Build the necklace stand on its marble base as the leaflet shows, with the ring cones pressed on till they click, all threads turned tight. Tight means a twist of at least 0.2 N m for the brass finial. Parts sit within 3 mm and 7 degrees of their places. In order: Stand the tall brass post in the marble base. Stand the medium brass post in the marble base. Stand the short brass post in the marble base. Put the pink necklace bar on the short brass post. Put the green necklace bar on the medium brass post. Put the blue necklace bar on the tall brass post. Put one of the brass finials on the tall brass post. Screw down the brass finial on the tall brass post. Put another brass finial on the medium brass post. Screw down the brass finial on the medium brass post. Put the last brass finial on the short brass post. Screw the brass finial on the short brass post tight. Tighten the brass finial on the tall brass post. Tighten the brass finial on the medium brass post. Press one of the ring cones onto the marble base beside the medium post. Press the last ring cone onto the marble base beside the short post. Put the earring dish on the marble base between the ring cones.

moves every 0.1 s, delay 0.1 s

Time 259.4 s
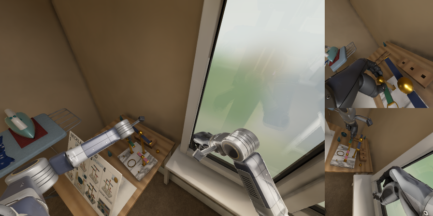C540 R538621326500600500465500594011t515529624i515565625m506543574r490540566l478539560e586626263 L449652369509599508566500425027t518474624i525432625m505431626r490459558l478459552e403601292 E504539

Lt498501500l501501505
Lr500500502l500501504e500495504
Lr500500502l501501504e496483509
L501499499r500500502l500500502e494472514
Lr500500502e494466516
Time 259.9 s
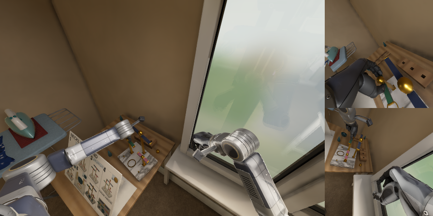C540 R538621326500600500465500594011t515529624i515565625m506543574r490540566l478539560e586626263 L449652369509599508566500425028t515475624i524432625m506431626r490460563l478461558e402598293 E504539

Lr500500502e497465517
Le499465516
Lr500500501e503465516
L500499499e505464515
Le505477510
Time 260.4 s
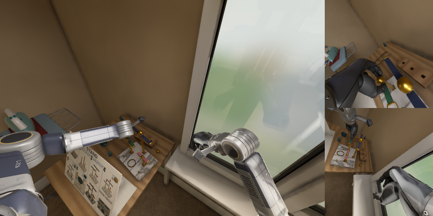C540 R538621326500600500465500594011t515529624i515565625m506543574r490540566l478539560e586626263 L450652369509599508566500425029t515475624i524432625m506431626r490460566l478461559e400579301 E504539

hold
hold
hold
R511499498 L500487499
R523498497 L500474500500500501500
R534496496 L502462507500502505500e505477507
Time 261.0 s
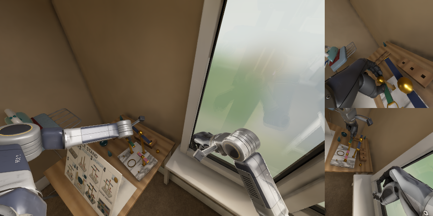C540 R540621326500600500465500594011t515529624i515565625m506543574r490540566l478539560e586626262 L450650369509599508566500425029t515475624i524432625m506431626r490460566l478461559e401572303 E504539

R542495495 L508457516501506508500t500505500i500496500m500496499e513472513
R546496495 L520464525502509508500i500495500e522480517
R544497496 L531479530502512506500m500497500e528491520
R535497497 L538498529501512503500e532503520
R525497497 L541514525502511500500e532512518
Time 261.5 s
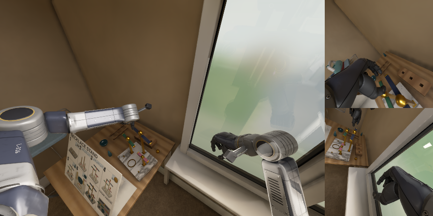C540 R561620324500600500465500594011t515529624i515565625m506543574r490540566l478539560e590626254 L457632379499600510555508417037t515479624i524427625m506427625r490460566l478461559e408562310 E504539

R513498498 L542525518503510499500e533519516
R504499498 L542531510503508500500e534523513
L540536500504505502500e537526511
L537540492505503504500e538526508
L535541486506502505500e539527505
